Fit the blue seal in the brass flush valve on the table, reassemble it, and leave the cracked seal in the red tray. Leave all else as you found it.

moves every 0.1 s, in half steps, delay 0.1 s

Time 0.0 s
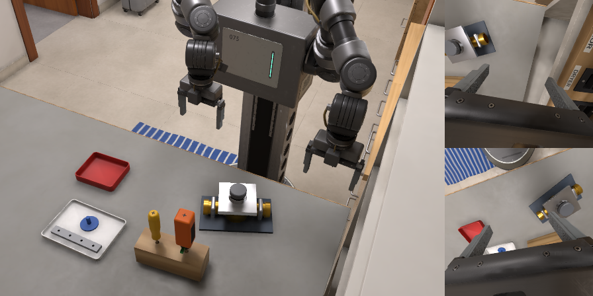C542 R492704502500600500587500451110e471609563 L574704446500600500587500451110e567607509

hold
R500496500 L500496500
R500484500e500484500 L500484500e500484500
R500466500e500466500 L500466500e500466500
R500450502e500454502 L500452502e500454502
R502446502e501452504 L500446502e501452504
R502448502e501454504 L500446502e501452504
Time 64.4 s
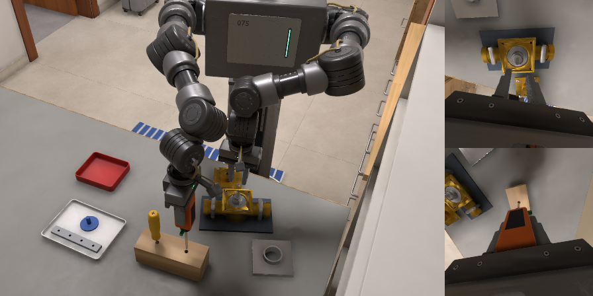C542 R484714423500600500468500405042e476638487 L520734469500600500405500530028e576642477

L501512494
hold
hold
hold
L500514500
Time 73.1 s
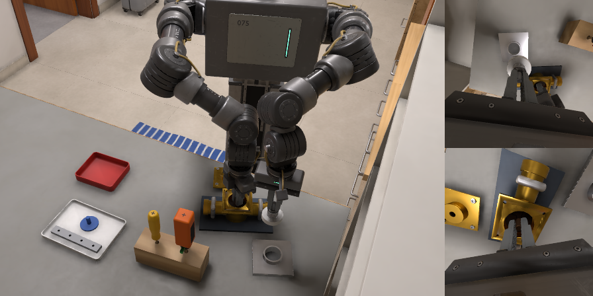C542 R520754468500600500547500412010e471651484 L540717432500600500405500530008e581634478

R500466500
R495438503500502500500
R484424509500506500500
R457440517500512500500
R430472527500520500500
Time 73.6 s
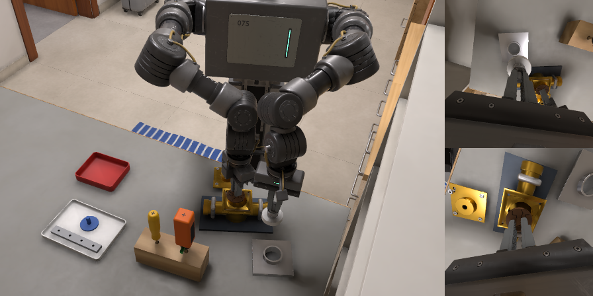C542 R514740470500600499541499409010e465641486 L540716433500600500405500530008e581634478

R406498534500526500500
R397510538502528500500
R394514542502530500500e399502528
R394512544500530500500e402502535
R394510542500528500500e402502541
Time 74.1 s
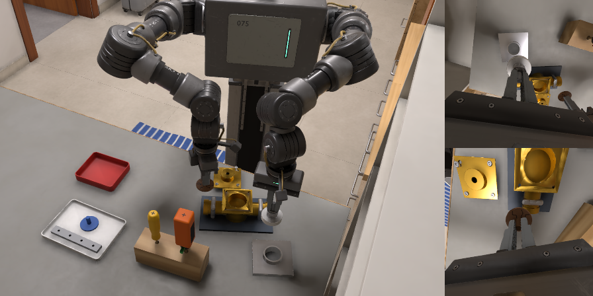C542 R488742480500600499517499401010e439641493 L540717432500600500405500530008e581635478

R394512542502528500500
R392512541502530500500
R392512541500530500500
R392512541500530500500
R394512542500530500500
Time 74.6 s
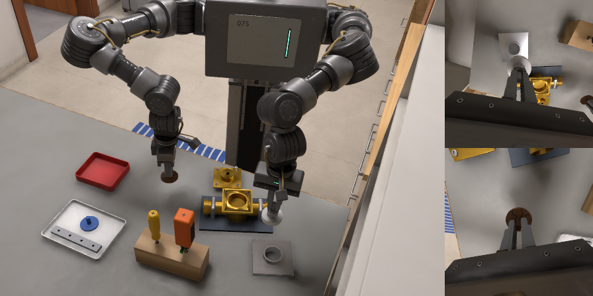C542 R460746490501600500490500400010e414644508 L540717432500600500405500530008e581635478

R394512542500530502500e409534586
R394512542502530502500e414532591
R392512541502530500500e427522594
R392512541500530500500
R394512542500530500500
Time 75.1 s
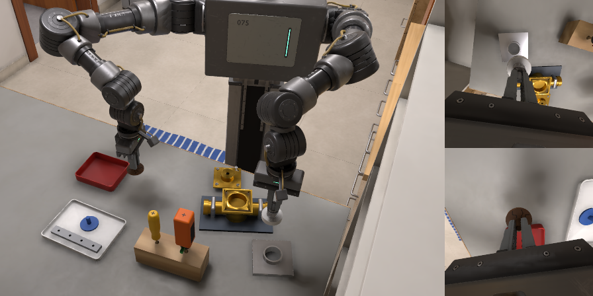C542 R435749500501600500467500406010e392651532 L540717432500600500405500530008e581634478

R396510542500530500500
R401510539500528502500
R415512532500524502500
R444518520500516502500
R473522510e493520521
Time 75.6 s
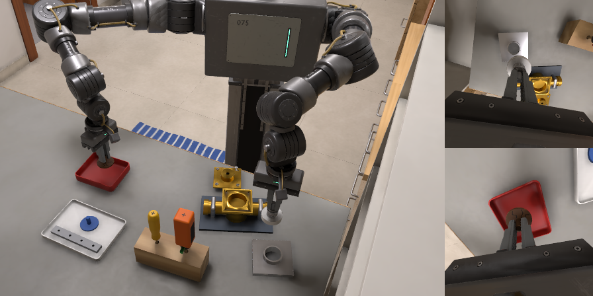C542 R413752508500600500447500415010e383656554 L539716433500600500405500530008e581634478

R491516504
R498506502500500500500
R502500500
hold
hold
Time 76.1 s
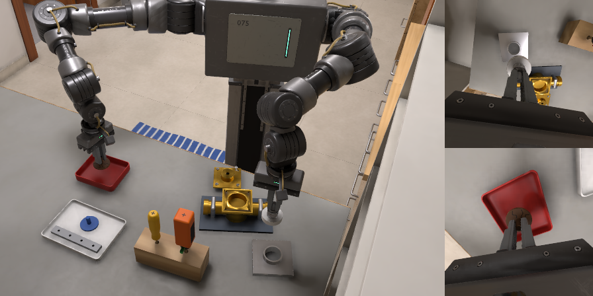C542 R411754509500600500446500416010e382658555 L540716432500600500405500530008e581634478

hold
R501506494
R502516492
R502526492
R501532494
R501532496e503518488
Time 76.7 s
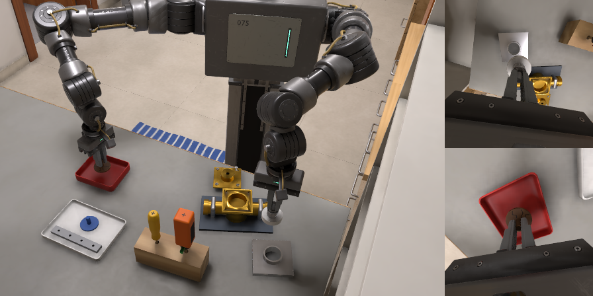C542 R412758507500600500446500416010e383659552 L540716432500600500405500530008e581634478

R500530500e504520493
R500522500e501516496 Le502494502
R500514500500500500514
hold
R500502500
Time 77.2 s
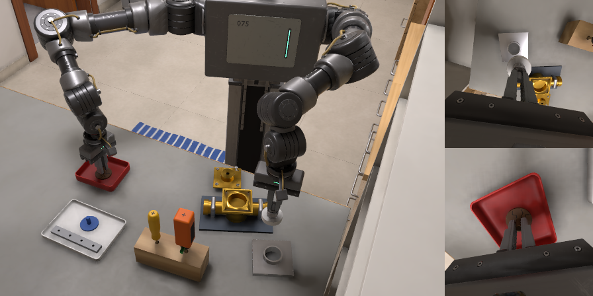C542 R412764507500600500446500416016e384663550 L540716432500600500405500530008e581634479

hold
hold
hold
R502486502
R502470500
R501448494500502500500
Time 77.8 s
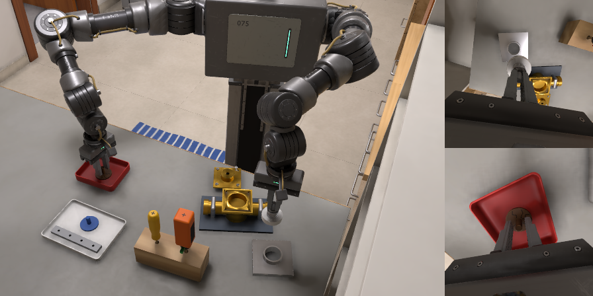C542 R412762507500600500446500416024e383662551 L540717432500600500405500530008e581634479

R500434484500504500500
R499444459500512500500
R497466434500520500500
R496484411502526500500
R496492399502528500500
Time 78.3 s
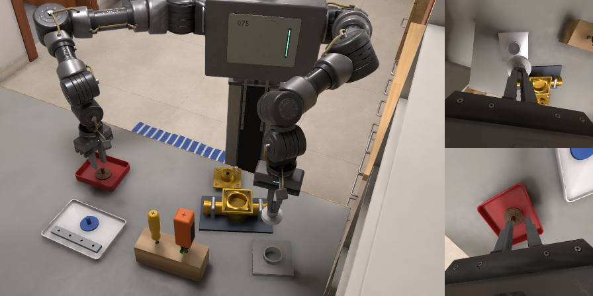C542 R411750495500600500436500424024e386657544 L540716433500600500405500530008e581634478

R497496395500530500500e540490415
R497496397500532502500
R495496396500532502500
R496498399498530500500
R496498407498526500500
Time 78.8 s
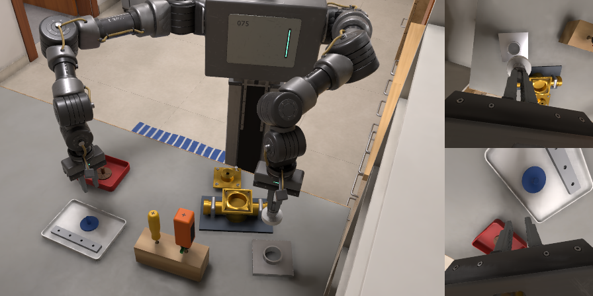C542 R410750468500600501417501444024e398657522 L540716432500600500405500530008e581634479

R497502421500522502500
R499510451500514502500
R499518477
R497514495498502502500
hold
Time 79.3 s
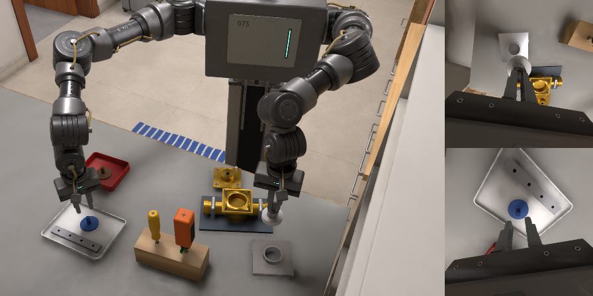C542 R410752456500600501411500454024e406659512 L540717432500600500405500530008e581634479

R500500502
hold
hold
hold
R504512501
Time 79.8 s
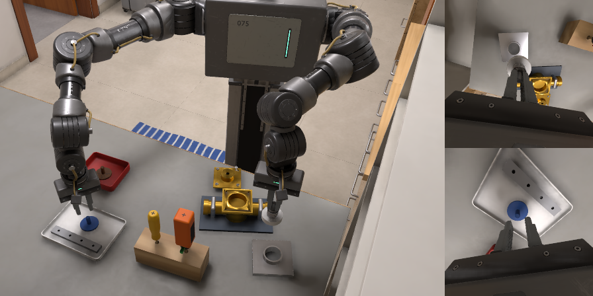C542 R410752456500600500411500454024e406660513 L540717432500600500405500530008e581634479

R506528499
R506546499
R502552498
R500544500
R500528500500500500476
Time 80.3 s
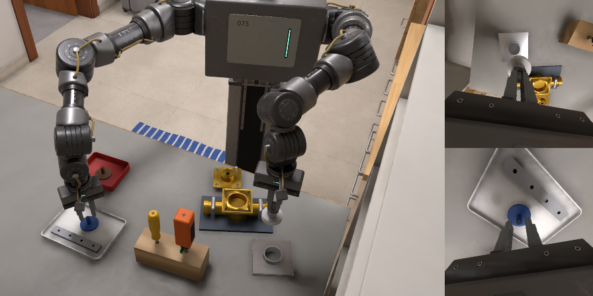C542 R411762456500600500411500454024e408666511 L540717432500600500405500530008e581634478

R500512500
R502504500
hold
R500500500
hold
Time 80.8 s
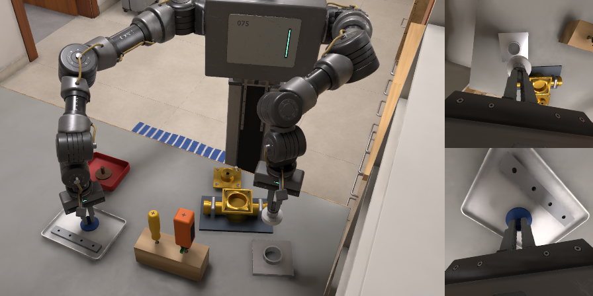C542 R411764456500600500411500454010e409667510 L540716432500600500405500530008e581634479

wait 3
R500484500
R502466500
R510440502500496500500
R521428505500492500500
R548440507500480500500
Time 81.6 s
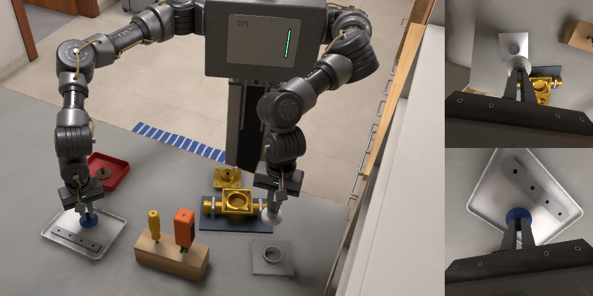C542 R412756456500600500412500452010e406661512 L539717432500600500405500530008e581634479

R574466509500470498500e507472495
R592484509502462498500e518478484
R595490507502462500500
R597492508500462500500
R596494511500460498500
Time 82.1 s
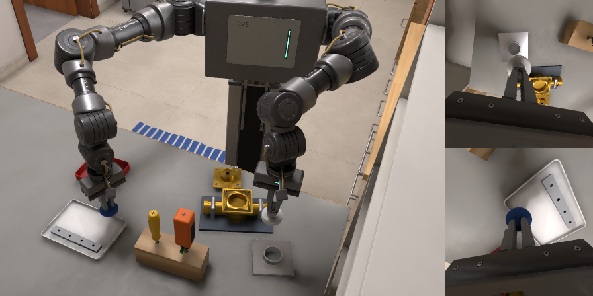C542 R432749458499600500429500430010e410655509 L540716432500600500405500530008e581634479

R598492512500460498500
R596492510500460500500
R596492510500462500500
R596492510500460498500
R594492509500460498500
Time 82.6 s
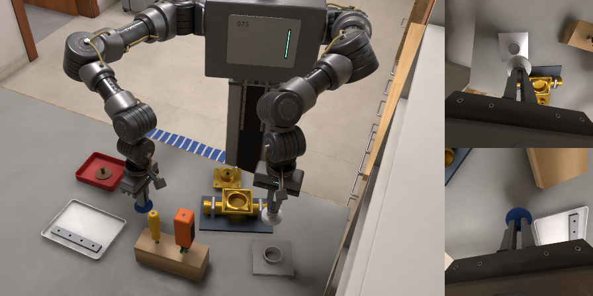C542 R457747461500600500458500409010e420654501 L540717432500600500405500530008e580634479

R594494509500462500500
R596494511500462500500
R594492511500462500500e563488467
R596492510500460498500e567488468
R596492510500460498500e573490469
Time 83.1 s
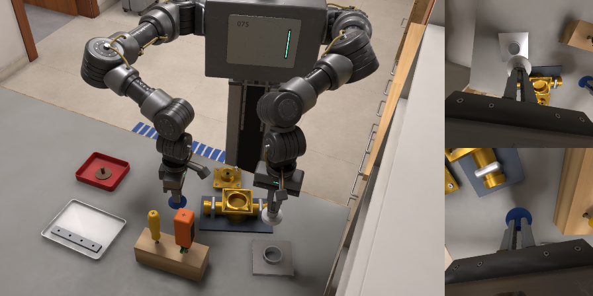C542 R483745464500600500495500400010e436651492 L540716432500600500405500530008e581634479

R596492510500460500500
R594492511500462500500
R594492509500462500500
R594492509498462498500
R590494510498464498500
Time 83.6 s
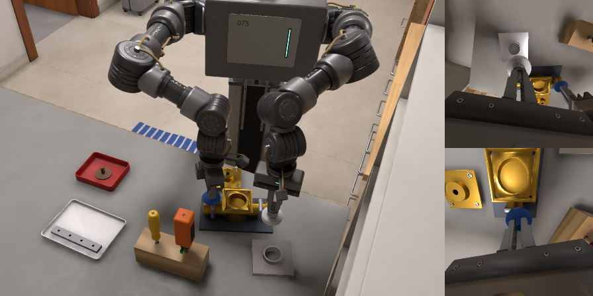C542 R508743466500600500530500405010e455650486 L540717432500600500405500530008e581634478

R582496510500466500500
R554508506500478500500
R528516502500488500500
R506516501
R500506500
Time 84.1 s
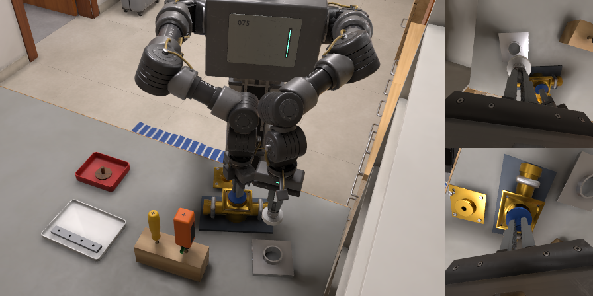C542 R520745468500600500546500411010e467651485 L540716432500600500405500530008e581634478

hold
hold
hold
R502510502
R500520502
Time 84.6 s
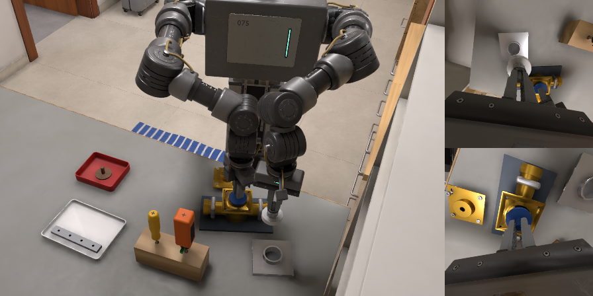C542 R520745468500600500546500411010e467652485 L540716432500600500405500530008e581634478

R500530502
R500532500
R500530500
R500528500
R500518500
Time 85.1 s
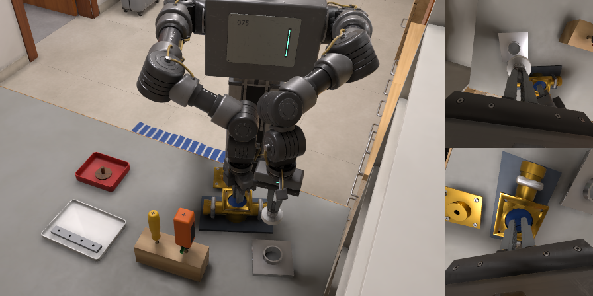C542 R520752468500600500546500411010e468656484 L540716433500600500405500530008e581634478

hold
hold
hold
R500510500
R500514500
R500518500
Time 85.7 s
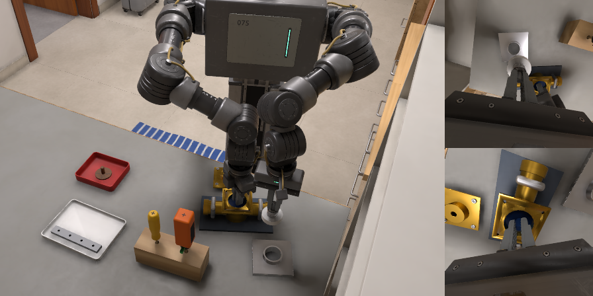C542 R520753468500600500546500411010e468657484 L540716433500600500405500530008e581634478

R500518500
hold
hold
hold
R500506500
R500500500500500500514
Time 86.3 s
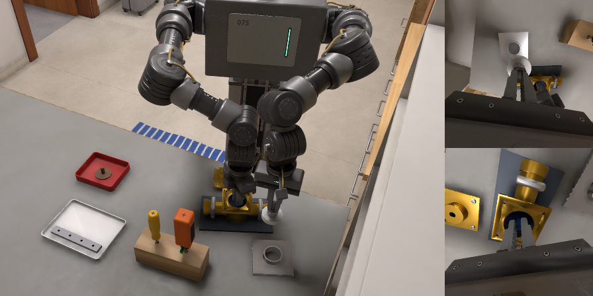C542 R520754468500600500546500411010e468657484 L540716433500600500405500530008e581634478

R500498500
hold
hold
R500496502
R500482502
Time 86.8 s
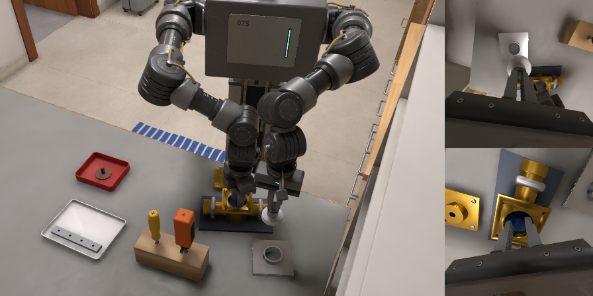C542 R520753468500600500546500411024e468657484 L540716432500600500405500530008e581634478

R498462500
R489434493500504500500
R474414488500508500500
R448416476500518500500e455426517
R422432464500526500540e448428521
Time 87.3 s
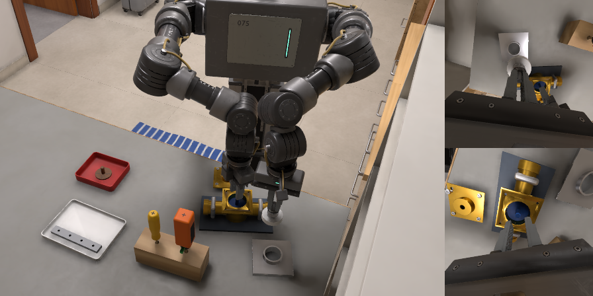C542 R516739466500600500542500409024e462645486 L540716432500600500405500530008e581634478

R407440456500530500500
R404442454500532500500 L498500502
R406444454500532500500 L493506511
R406444452500532500500 L488512524
R411444449500532500500e470462522 L475522546
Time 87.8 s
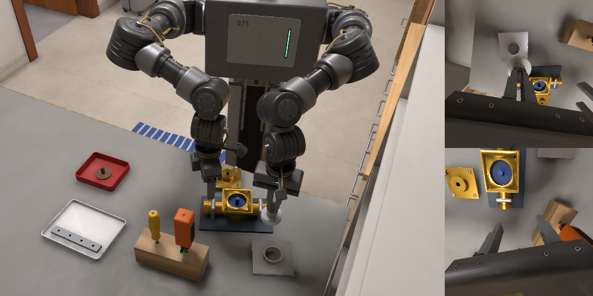C542 R493724454501600500516500401064e447634492 L539717434500600500405500530008e581634478

R421444443502534500500e494458517 L465532566
R445444428500538502500e528470502 L457540581
R470450415500540502500e563488486 L454542584
R503460406500538502500 L452544585
R527470410500534502500 L455542582
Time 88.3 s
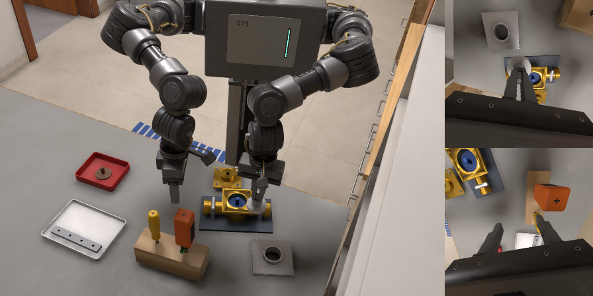C542 R479709434501600500480500402064e457628491 L527727454500600499405500530008e581638477

R536482430500524502500e628526478 L458540577
R533488452498516502500e602526486 L464538568
R519494478 L475534546
L486528524
L494516507
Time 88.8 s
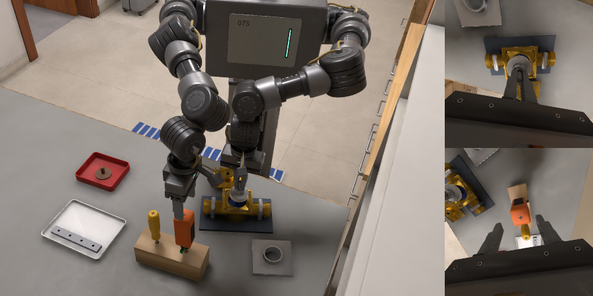C542 R485706423500600500468500405064e477633488 L520737468500600500405500530008e576645477

hold
hold
R502500500 L502500500
hold
hold
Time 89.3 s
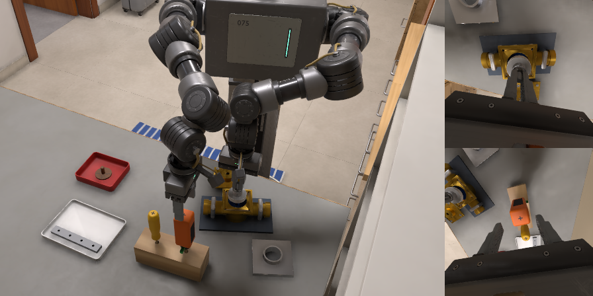C542 R485706423500600500468499405064e477633488 L520738468500600500405500530008e575645477

hold
hold
L500500498
hold
hold
hold
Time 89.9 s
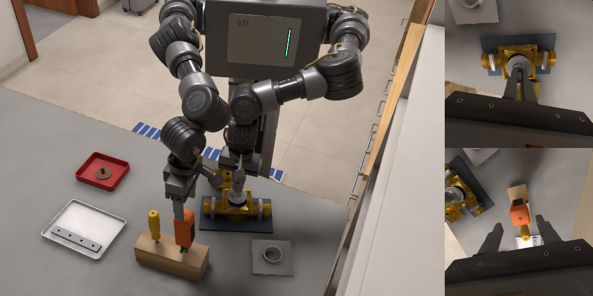C542 R485706423500600500468499405064e477633488 L519738468500600500405500530008e575646477

L502512500
L504524501
L504534501
L500534500
L500530500
L500522500
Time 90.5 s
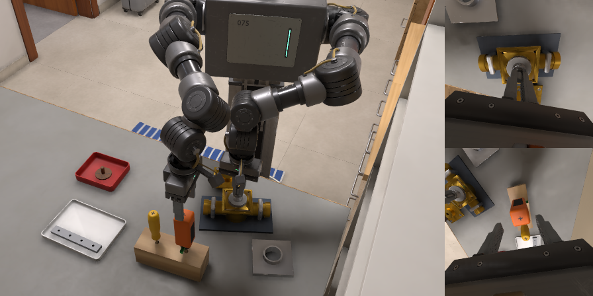C542 R485706423500600500468500405064e477633488 L520746468500600500405500530008e575651477

hold
L500504502
hold
hold
L500504500500500500520
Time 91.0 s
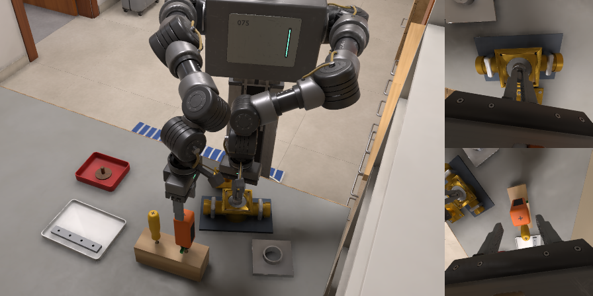C542 R485706423500600500468499405064e477633488 L520747468500600500405500530008e575652476

hold
hold
hold
L500490502
L500474502
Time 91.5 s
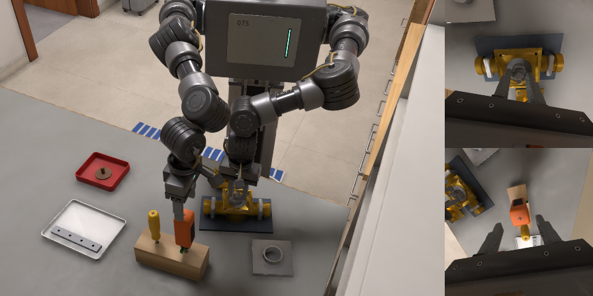C542 R485706423500600500468500405064e477634488 L520747468500600500405500530028e575652476

L501454504
L502438509
L500448527
L500480553e503480503
L501516578500500500497
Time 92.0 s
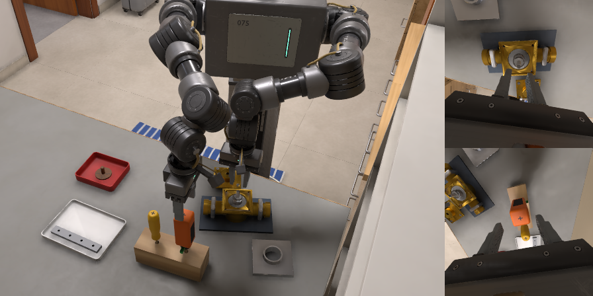C542 R485706423500600500468500405064e477634488 L520736473500600500405500530028e577644477

L501534595
L501542603
L502546607
L501544605
L500542598
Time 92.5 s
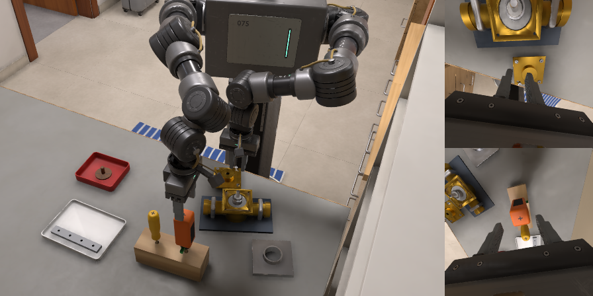C542 R485706423500600500468500405064e478634488 L520746499500600499405500530025e571653478

L501540576
L502536544
L502526517
hold
hold
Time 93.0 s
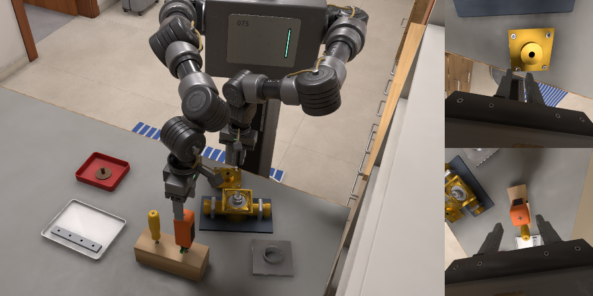C542 R485706423500600500468500405064e478634488 L521754510500600499405500530025e566660479

hold
hold
L500510502e495502503
L502520502
L502530502
L502534500
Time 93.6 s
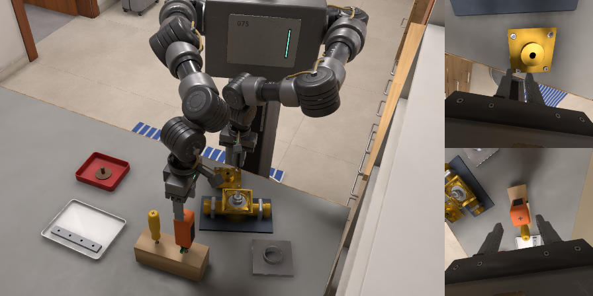C542 R485706423500600500468500405064e478634488 L521757510500600499405500530025e565662480

L502528500
L500520500
hold
hold
L500500500
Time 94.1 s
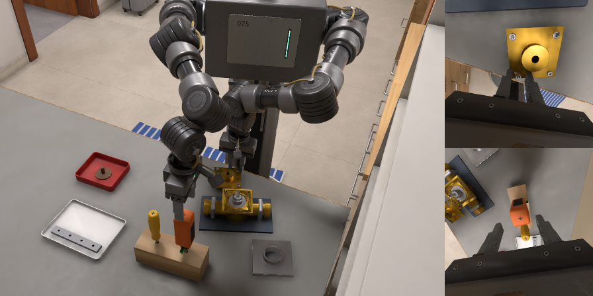C542 R485706423500600500468499405064e478634488 L521762510500600499405500530025e565665480

hold
hold
L502500500
L502500500500500500495
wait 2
L500500500500500500495
hold
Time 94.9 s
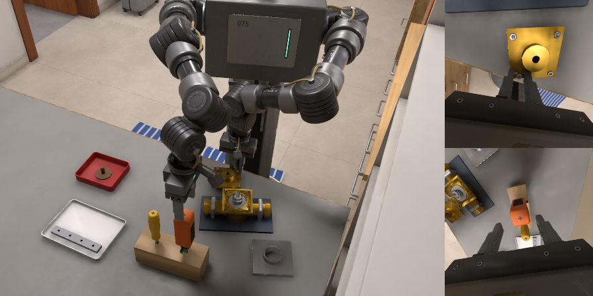C542 R485706423500600500468499405064e478634488 L521762510500600499405500530015e565665480

L500500500500500500495
hold
L500498502500500500497
hold
L500500500
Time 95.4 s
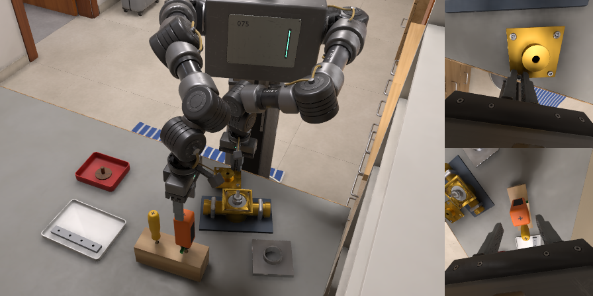C542 R485706423500600500468499405064e478634488 L521762510500600500405500530010e565665480

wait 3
L500498500
L502496500
L504496501
L506498501
L506500499
L506500499
